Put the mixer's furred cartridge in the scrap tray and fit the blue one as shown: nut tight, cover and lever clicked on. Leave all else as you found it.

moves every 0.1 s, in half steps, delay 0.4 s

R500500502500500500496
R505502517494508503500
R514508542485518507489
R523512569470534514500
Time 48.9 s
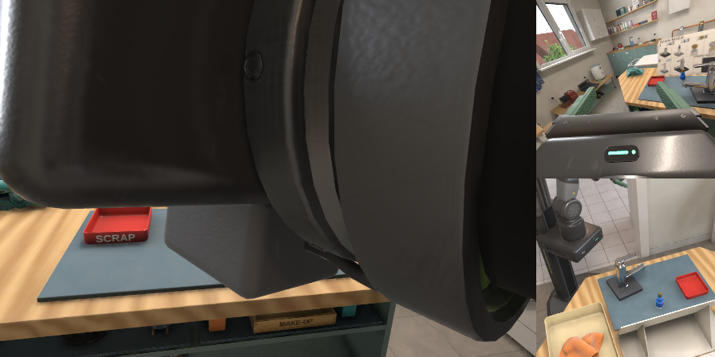C517 R482503294433507574573519565110e559424283

R531516590457550522495
R533520594448560530500
R534520587448564536495
R532518577450566540500
R531518568453568541496
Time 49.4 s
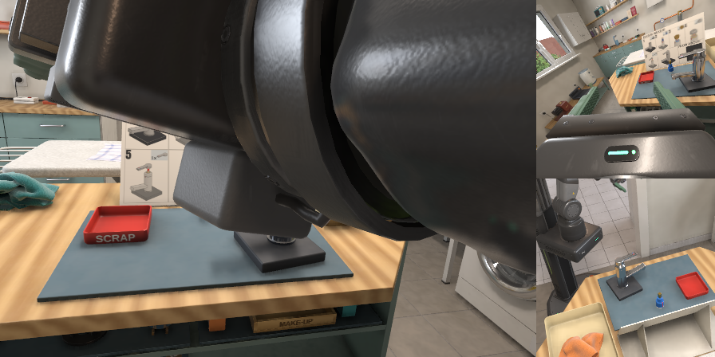C517 R485505305447515583582534546094e560423285

R529516560455570543500
R526516556459572542496
R524516553461574542500
R521514549465574543496
R520514545467576543500
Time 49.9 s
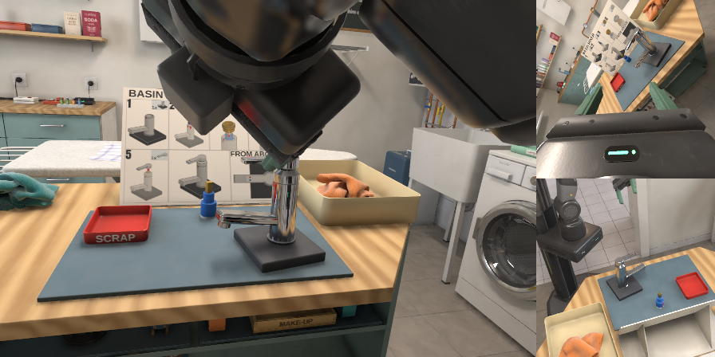C517 R494510327491547588568567471085e564423291

R518514543469576542496
R516512544473578541500
R514510544475578539496
R512510543474578537500
R512510543476580537496
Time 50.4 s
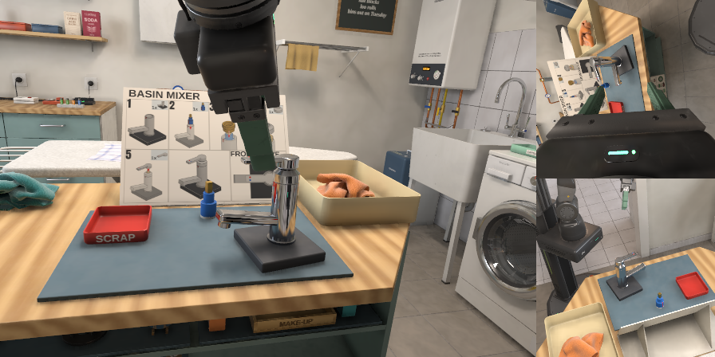C517 R499515340520578560498561421073e565422295

R510510545478582535500
R510510545477582533496
R509510547475582533500
R507508550475582533500
R507506552475582531500
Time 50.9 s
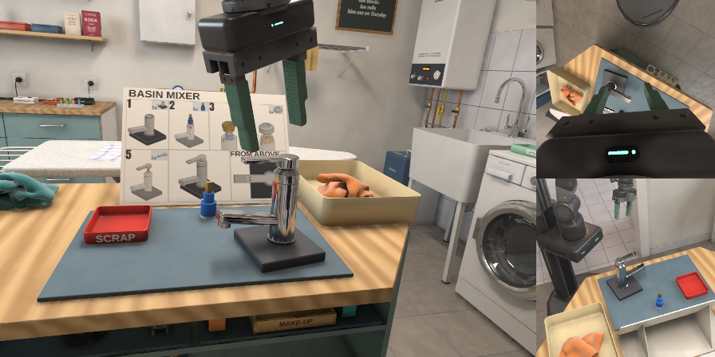C517 R503518352518596521424528442065e564423298

R508506553475580529500
R506508558472580527500
R507508562470582528500
R508508568470582528500
R509508574468580528500
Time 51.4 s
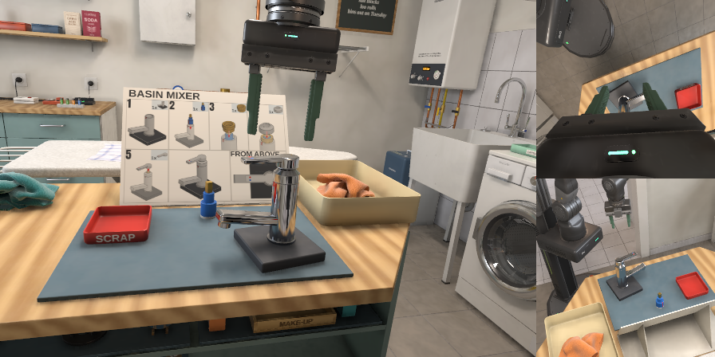C517 R505520366492599491401493514061e562423305

R511508581467576528500
R512510587466574526500
R513508581472562523500
R511506561479544518500
R506504535490524510500
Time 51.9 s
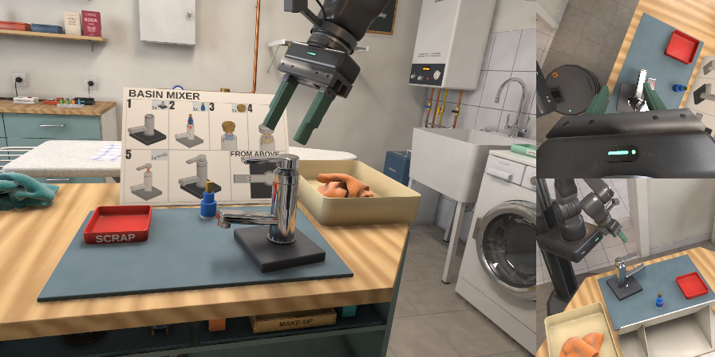C517 R507523386455588483444487582061e561425317

R502502512497508505500
hold
hold
R502498498
hold
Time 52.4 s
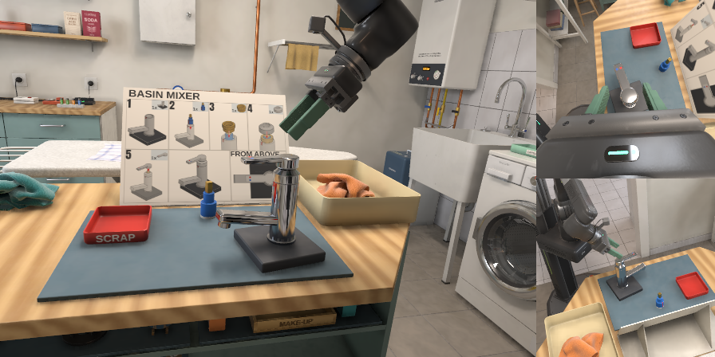C517 R509525403435575490485500599061e561429331

R501498496
hold
R499496496
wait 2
R500502498
R500518502
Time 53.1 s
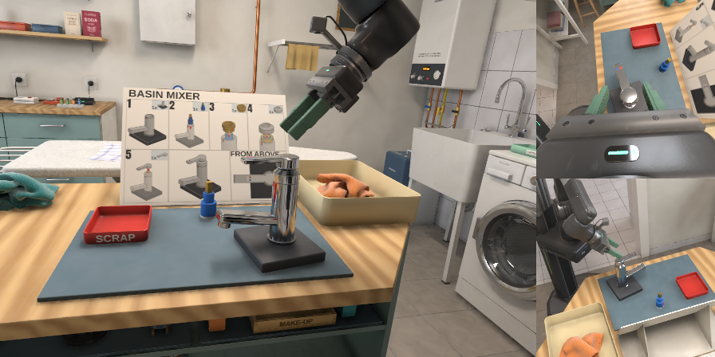C517 R509525402435575490485500599061e562429331

R499534504500502500500
R499544504
R500546502
R500540500
R502528498
